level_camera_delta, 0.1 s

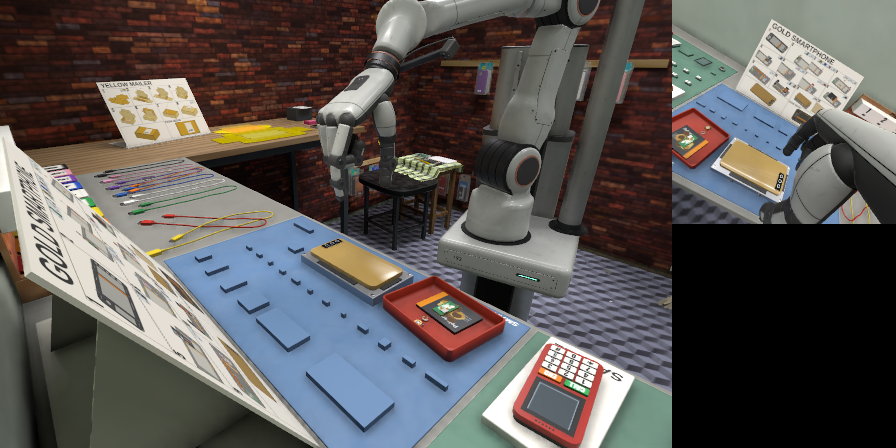R 47 200 616, 7 99 -11, -77 -1 -64, 55, tips 22 14 177, 21 119 178, 9 62 106, -14 57 94, -30 55 85. Base. Camera 344, 0 41 91, 100 1 0

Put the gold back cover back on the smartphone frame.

R505499517501500499501t500500500i500500500m500500500r500500500l500500500 B500500500
